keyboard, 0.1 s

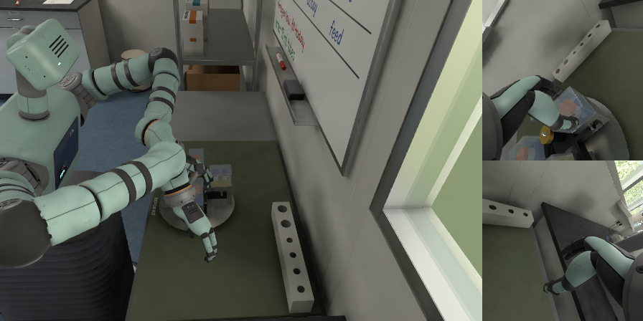R -64 602 470, 0 100 0, 63 0 -78, 60, tips 12 3 105, 17 75 105, 3 75 105. L -104 639 696, 0 100 0, -100 0 -7, 41, tips 12 -11 105, 18 -64 105, 4 -65 105. Base. Camera 801, 2 61 79, 100 -4 0

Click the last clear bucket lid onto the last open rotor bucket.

R> x1 L> f1 x15
